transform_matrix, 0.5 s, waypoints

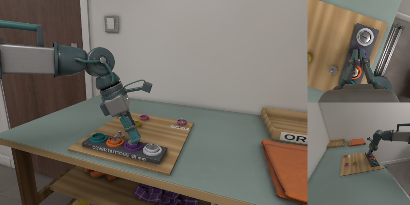R 546 484 59, 40 14 -91, 34 -94 0, 5. Camera 768 -1 320, -31 91 -28, 94 33 3
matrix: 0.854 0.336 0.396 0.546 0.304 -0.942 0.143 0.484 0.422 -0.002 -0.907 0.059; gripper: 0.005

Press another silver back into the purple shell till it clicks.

matrix: 0.850 0.346 0.398 0.547 0.311 -0.938 0.151 0.484 0.426 -0.005 -0.905 0.043; gripper: 0.000
